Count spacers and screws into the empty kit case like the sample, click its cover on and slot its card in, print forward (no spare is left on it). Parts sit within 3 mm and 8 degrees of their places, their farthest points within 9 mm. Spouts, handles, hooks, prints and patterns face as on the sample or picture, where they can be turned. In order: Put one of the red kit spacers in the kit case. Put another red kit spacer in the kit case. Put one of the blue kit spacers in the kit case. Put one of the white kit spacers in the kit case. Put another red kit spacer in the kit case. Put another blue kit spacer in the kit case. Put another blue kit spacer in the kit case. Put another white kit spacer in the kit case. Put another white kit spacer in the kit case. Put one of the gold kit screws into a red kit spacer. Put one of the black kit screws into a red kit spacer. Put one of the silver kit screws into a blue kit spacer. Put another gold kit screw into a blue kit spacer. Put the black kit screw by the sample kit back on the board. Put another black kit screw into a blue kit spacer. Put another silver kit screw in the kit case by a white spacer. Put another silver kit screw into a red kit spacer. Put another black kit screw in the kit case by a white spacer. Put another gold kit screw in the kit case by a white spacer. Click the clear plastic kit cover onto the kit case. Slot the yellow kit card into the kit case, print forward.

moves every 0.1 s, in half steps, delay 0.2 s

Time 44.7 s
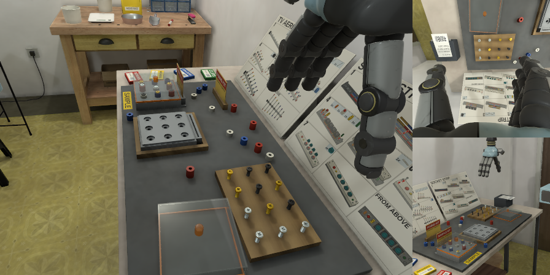C538 R543540321500600500481500598152t500408676i530590678m500590678r470590678e457402286

hold
Ri500503499r500503499
Ri500513494r500513494
Ri500520490r500520490
Ri500528483r500528483
Ri500522485r500522485
Ri500512491r500512491
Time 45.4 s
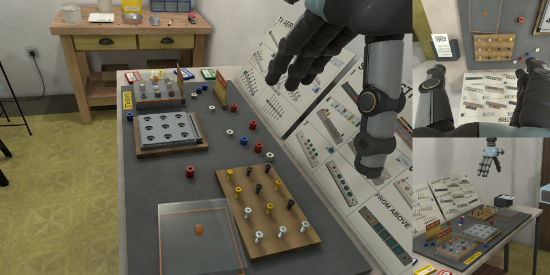C538 R543540321500600500481500598152t500408676i530610669m500590678r470610669e457402286

Ri500506495r500506495
Ri500503497r500503497
hold
R500498500i500503498r500503498
Ri500504496r500504496e494506499
Ri500503497r500503497e488514500
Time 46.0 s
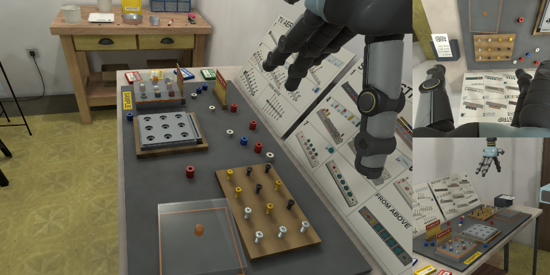C538 R543540321500600500481500598152t500407676i530622660m500590678r470622660e457401286

Re484518500
Re482522499
Re481526501
Re478528501
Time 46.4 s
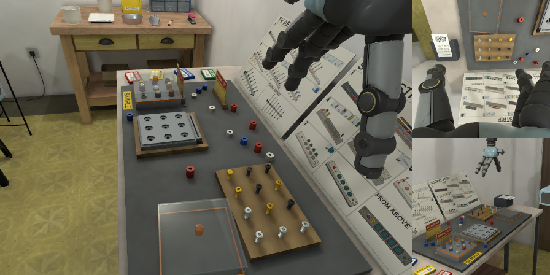C538 R543540321500600500481500598152t500407676i530625657m500590678r470625657e454405286

Re481530501
Re482528499
Re486524501
R500500500e488520500
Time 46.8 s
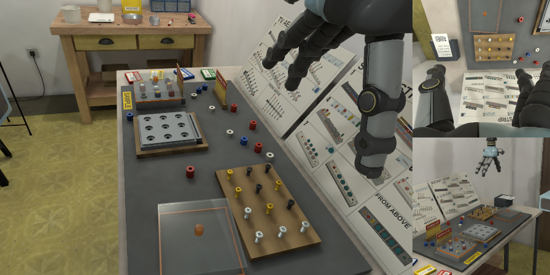C538 R543540321500600500481500598152t500407676i530625656m500590678r470625656e450411286

R500502500e493516500
Re497510501
hold
hold
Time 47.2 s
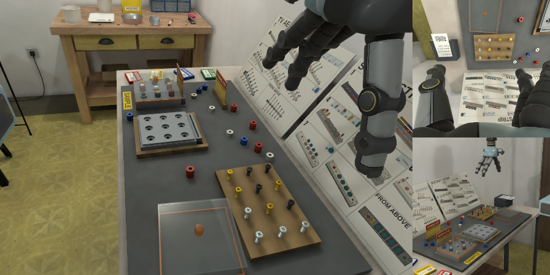C538 R543540321500600500481500598152t500407676i530625656m500590678r470625656e448415287

hold
R500506512t500503500m500497500
R501514526t500507500m500493500
R502524549500504500500t500510500m500491500
R502532568500506500500t500511500m500490500
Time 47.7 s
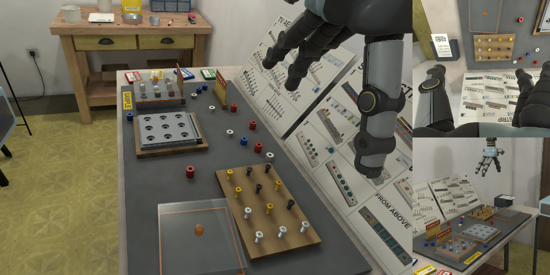C538 R543540323500600500481500598152t500409676i530625656m500588678r470625656e449415287

R503538583502508501500t500510499m500490499
R503542592503510499500t500508499m500489499
R502544593503510499500t500507499m500490499
R502544593503510499500t500506500m500490500
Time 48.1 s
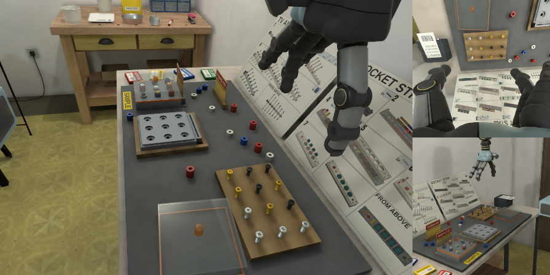C538 R544548339500600500486500599130t500422676i530625656m500575678r470625656e457419293

R502544593503510499500t500506500m500490500
R502544593503510499500t500507500m500489500
R502544593503510499500t500508500m500488500
R502544593503512499500t500509500m500488500
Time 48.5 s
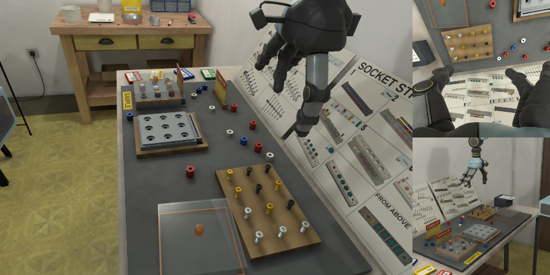C538 R544558359499600501494499600110t500429676i530625656m500562678r470625656e467426303

R503544592503512499500t500509500m500488500
R502544593503510499500t500509500m500488500
R502544593503510499500t500509500m500488500
R503546592503510499500t500509500m500488500
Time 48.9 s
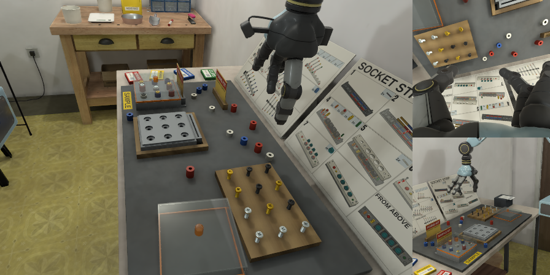C538 R544567380499600503503497600087t500438676i530625656m500548678r470625656e475434315

R503546587504510498500t500509500m500488500
R503546583504508498500t500509500m500488500
R500542572501508498500t500510500m500489500
R501538558501508498500t500511500m500496500
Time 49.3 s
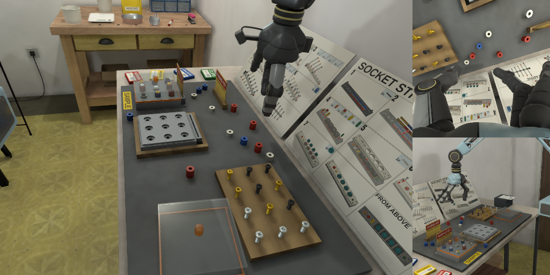C538 R545577400500600504511496599063t500448676i530625656m500534678r470625656e481444328

R500532544t500512500m500496500
R501528531503502499500t500512500
R501524522t500512500
R500520512t500505500
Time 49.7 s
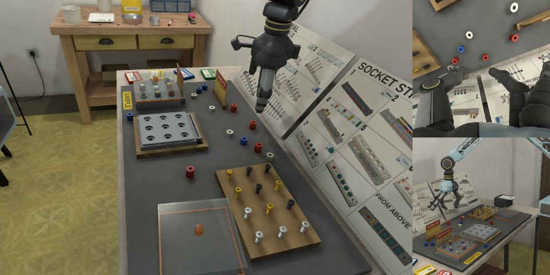C538 R545586412500600504515496599044t500460676i530625656m500526678r470625656e484451337

R500514504t500510497i500497503m500484495r500497503
R500508500t500502499i500500501m500500501r500500501
R500504500t500504500m500503501
Rt500509498i500499501m500492497r500499501
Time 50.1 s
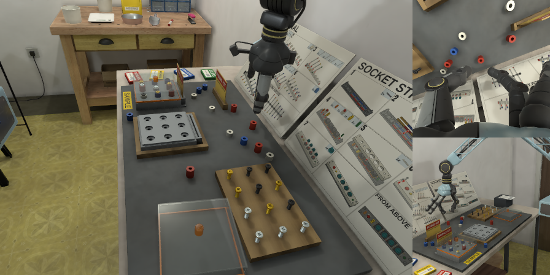C538 R545590414501600505516495599025t500470675i530624657m500518676r470624657e485453338

Rt500502501i500500499m500504501r500500499
Rm500504501
Ri500502498r500502498
Ri500503497r500503497
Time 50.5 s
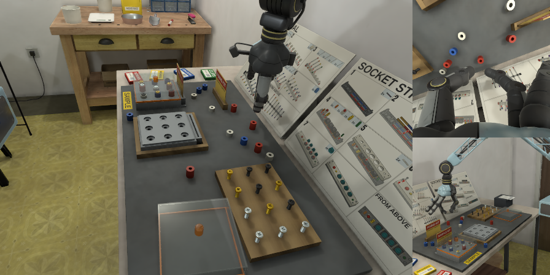C538 R545590414501600505516495599021t500474675i530622659m500519677r470622659e485453338

Ri500503497r500503497
Ri500505496r500505496
R500502500
R500512500i500505496r500505496
R502524501i500504496r500504496
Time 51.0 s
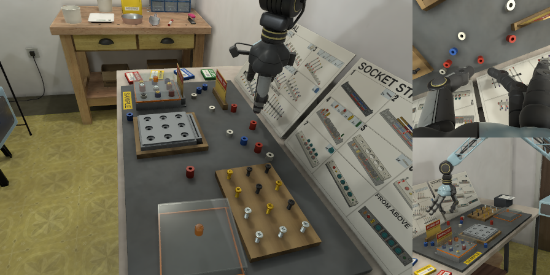C538 R545590414501600505516495599029t500473676i530621660m500525678r470621660e485454338

R501532503i500502498r500502498
R501536503
R502530501
R500522500
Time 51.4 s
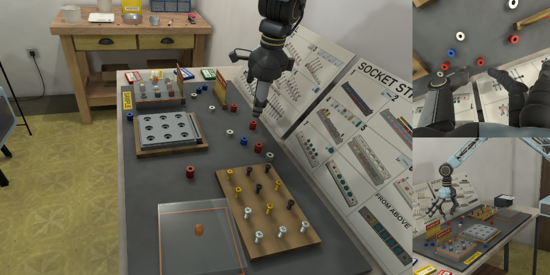C538 R545595415500600505516495599029t500473676i530625657m500525678r470625657e487457340

R500514500
R500508500
R500504500
hold
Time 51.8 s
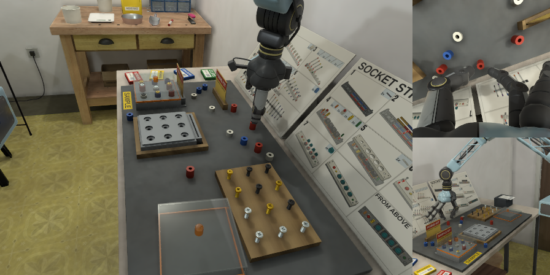C538 R546600415501600505516495599029t500473676i530625656m500525678r470625656e488459341

hold
hold
R500508500
R500516500
R501522498
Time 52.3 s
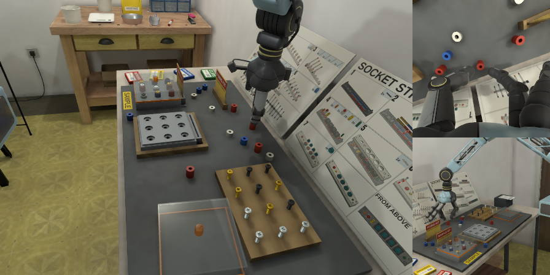C538 R546601415501600505516495599029t500473676i530625656m500525678r470625656e488460341

R501524498
R498520499
R500514500t500502500m500498500
R500508500t500505500m500495500
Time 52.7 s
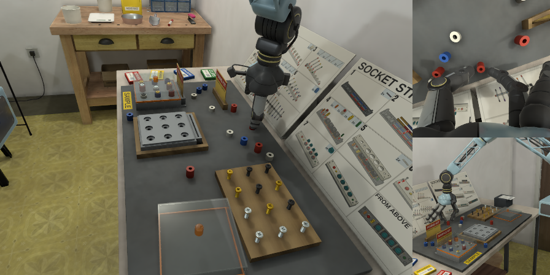C538 R546606415501600505516495599029t500473676i530625656m500525678r470625656e490462343

R501506498
Rt500505500m500495500
Rt500505500m500495500
Rt500505500m500495500
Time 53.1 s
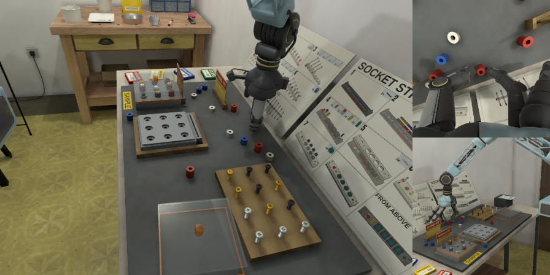C538 R546607415501600505516495599021t500476676i530625656m500520678r470625656e490463343

Rt500501499i500499501m500498499r500499501
Rt500503498i500496504m500493497r500496504
Rt500505498i500493506m500491496r500493506
Ri500493506r500493506
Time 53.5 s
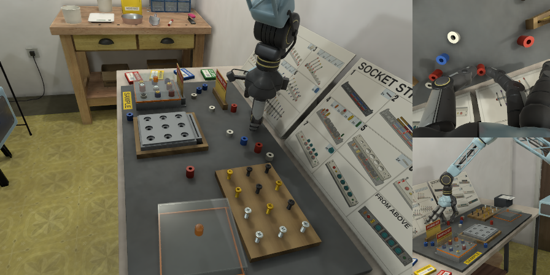C538 R546607415501600505516495599017t500479676i530625657m500519678r470625657e490463343

Rt500506498i500492506r500492506
R500498500i500492506r500492506
R500486500i500492506r500492506
R497468501500502500500i500492505r500492505
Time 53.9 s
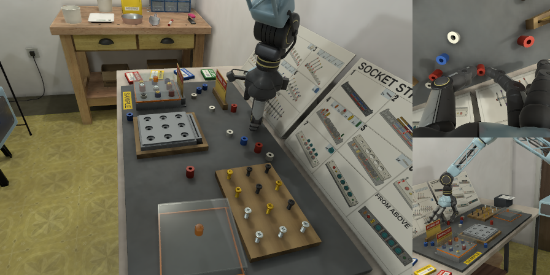C538 R546607415501600505516495599016t500479676i530616664m500518678r470616664e490463343

R490442497500506500500i500492505r500492505
R478422494500510500500i500492505r500492505
R456416489500512500500i500492504r500492504
R433424485500514500500
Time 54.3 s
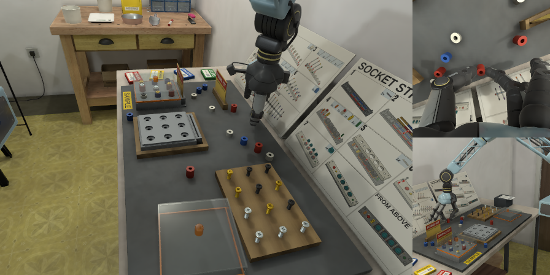C538 R544598415501600505519495598016t500479675i530606671m500518678r470606671e485455340

R414444481499516502500
R402464478499516502500i500495502r500495502
R396482477499516502500
R395494474497516501500
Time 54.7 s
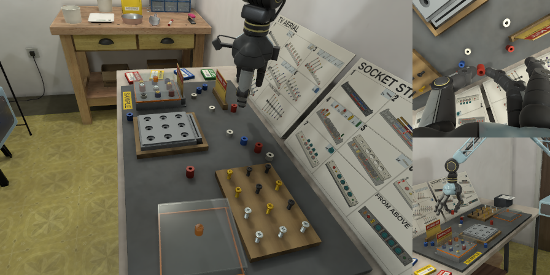C538 R529584411502600505530494595016t500479675i530599674m500518678r470599674e471439336

R395506474497514501500
R400516477499514502500
R414526481499512502500
R431532484499510502500
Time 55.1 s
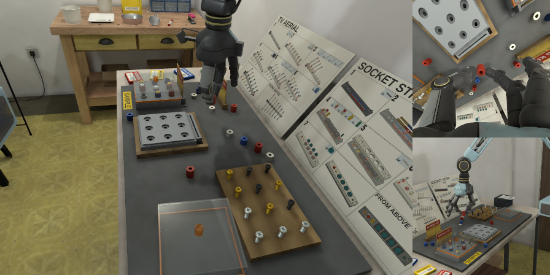C538 R506584405503600505540495591016t500479675i530595676m500518678r470595676e458430336

R450538490499508502500
R470538492499506502500
R484532496500504500500
R492526498
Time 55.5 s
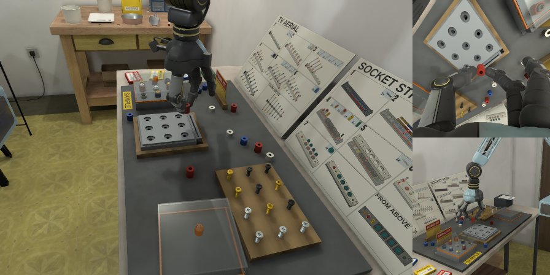C538 R492591402503600504547495588016t500479675i530595676m500518678r470595676e455430340

R497516501
R500510500
R501504498
hold
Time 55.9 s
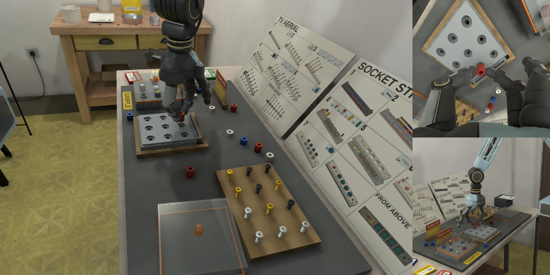C538 R490596402503600504548495587016t500479675i530595676m500518678r470595676e456432342

hold
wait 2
R500504500
R501510498
R503512499
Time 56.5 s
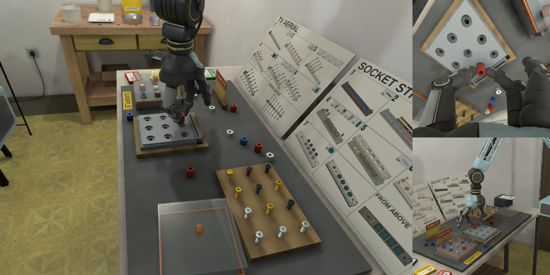C538 R491596402503600504548495587016t500479675i530595676m500518678r470595676e456432342

R500512500
R500508500
R500506500t500504499m500494498
R500506500t500501500m500498500
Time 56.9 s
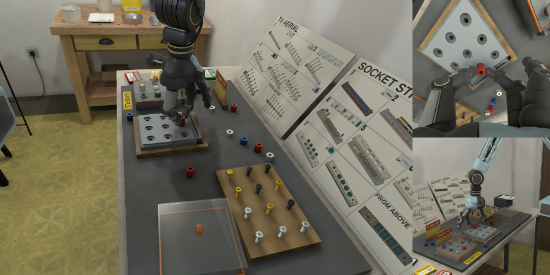C538 R491599402503600504548495587016t500479675i530595676m500518678r470595676e457434344

Rt500499500m500501500
R500502500
Rt500499500
Rt500499500m500501500
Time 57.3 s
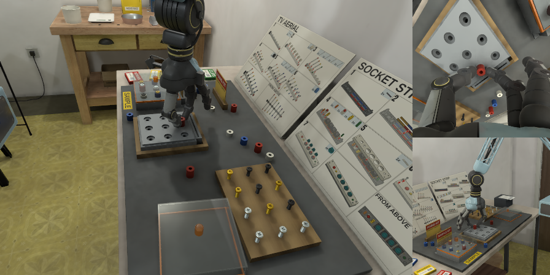C538 R491600402503600504548495587018t500478676i530595676m500519678r470595676e457434344

Rt500497500m500503500
hold
Ri500507497r500507497
Ri500518490m500502500r500518490
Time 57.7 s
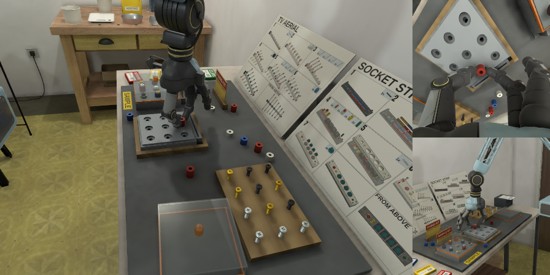C538 R491600402503600504548495587022t500476676i530595676m500521678r470595676e457434344

Ri500520488r500520488
Ri500518488r500518488
Ri500513490r500513490
R498498499t500498500i500509493m500502500r500509493
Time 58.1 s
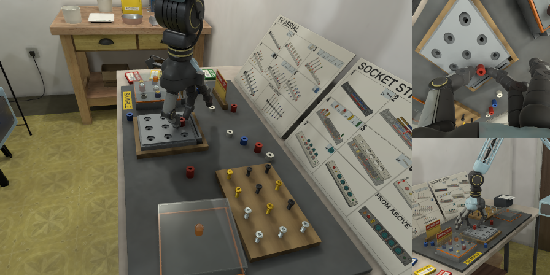C538 R491600402503600504548495587025t500475676i530613666m500523678r470613666e457434344

R501486498
R506476497i500503498r500503498
R535474490i500501499r500501499
R567478483500498500500
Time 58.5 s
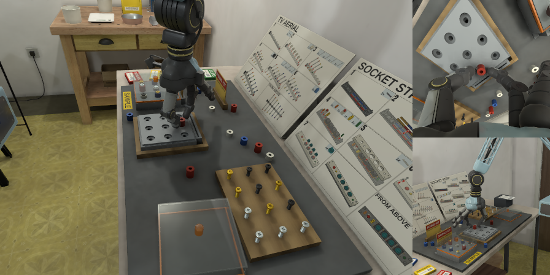C538 R491598402503600504548495587028t500473676i530624658m500525678r470624658e457433342

R590488476499496502500i500501499r500501499
R598494473502496501500i500503497r500503497
R600498474502496501500
R601500473500496500500
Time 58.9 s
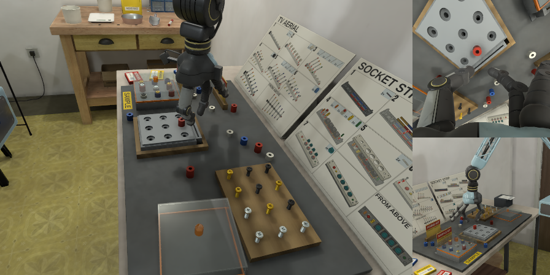C538 R506594398502600504547495588029t500473676i530622659m500525678r470622659e465435336

R601502473500494500500
R596504474
R585508477501496498500
R568512482
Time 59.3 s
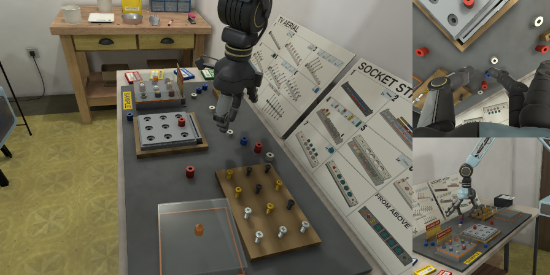C538 R528594392501600504543496590029t500473676i530623659m500525678r470623659e477441330

R552514486499498497500
R543514490
R529516494
R517516494
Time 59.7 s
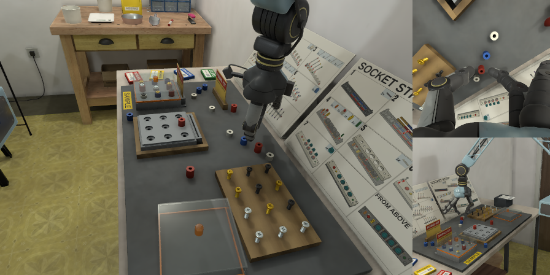C538 R542597389502600504541495591029t500473676i530623659m500525678r470623659e484447328

R506512497
R503508499
R500504500
hold
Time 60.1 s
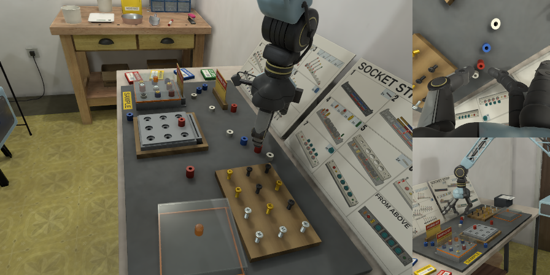C538 R546600388502600504541495591029t500473676i530623659m500525678r470623659e486449329

hold
hold
R500508500
R500518500
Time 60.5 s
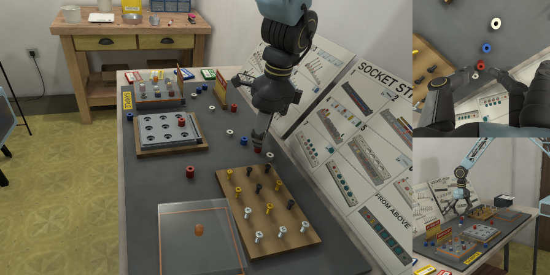C538 R546601388502600504541495591029t500473676i530623659m500525678r470623659e486449329

R500524500
R500522500
R500518500
R500514500t500502500i500502498m500498500r500502498
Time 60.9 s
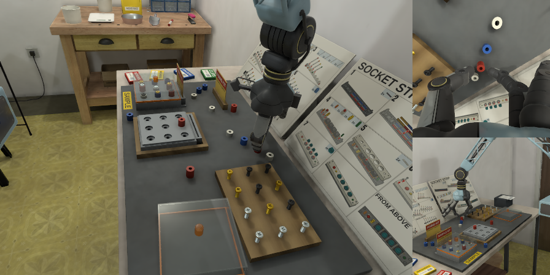C538 R546604388502600504541495591029t500473676i530623659m500525678r470623659e487451330

R500510500t500505500m500495500
R500506500
Rt500505500m500495500
Rt500505500m500495500
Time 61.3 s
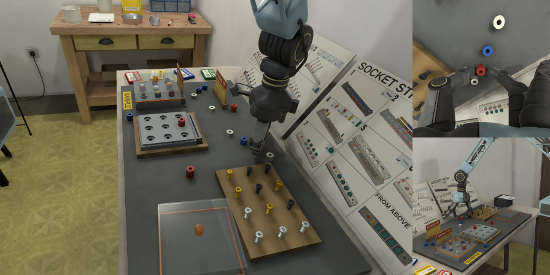C538 R546607388502600504541495591024t500475676i530622660m500522678r470622660e488453331

R499500497t500505500m500495500
Rt500501500m500499500
Rt500502499i500502498m500495498r500502498
R500500500t500505498i500498502m500490496r500498502
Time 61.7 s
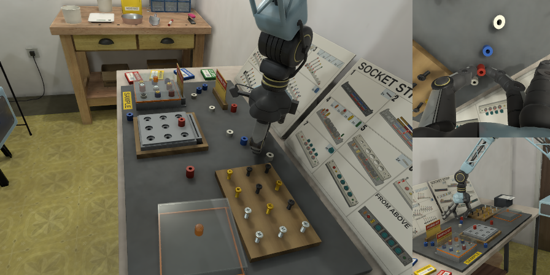C538 R546608388502600504541495591016t500480676i530622660m500519679r470622660e488453331

Ri500494505m500491496r500494505
Rt500506498i500492506m500491497r500492506
R500498500i500491507r500491507
R500488500i500493505r500493505
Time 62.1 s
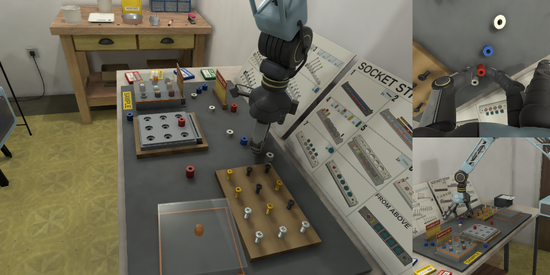C538 R546608388502600504541495591015t500480676i530618663m500517678r470618663e488453331

R496474500i500493504r500494504
R477456500i500497502r500497502
R455448502500502500500i500496503r500496502
R430454506500504500500i500494503r500496502
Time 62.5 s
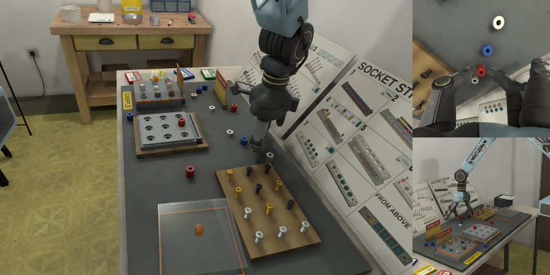C538 R545604388502600504541495591014t500480676i530608670m500517678r470608670e485449329

R411470507499504502500i500497502r500496502
R399484507499504502500r500495503
R400492505499506502500i500498501r500495503
R402496506t500506498i500499500
